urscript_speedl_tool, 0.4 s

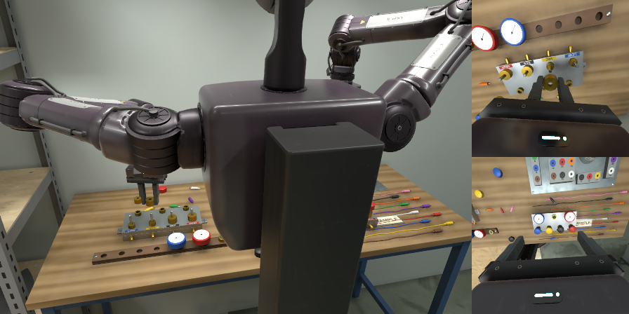R 318 329 972, 0 100 0, 98 0 21, 110. L -264 552 859, 0 100 0, -100 0 5, 29. Base. Camera 673, 0 42 91, 100 -1 0

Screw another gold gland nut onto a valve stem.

speedl(in_tool([0.000, 0.000, 0.000, 0.00, 0.00, 0.00]), a=5) # right
rq_move(0) # right
speedl(in_tool([-0.001, -0.002, 0.008, 0.00, 0.00, -0.01]), a=5) # left
rq_move(202) # left
set_base([0.000, 0.000, 0.000])
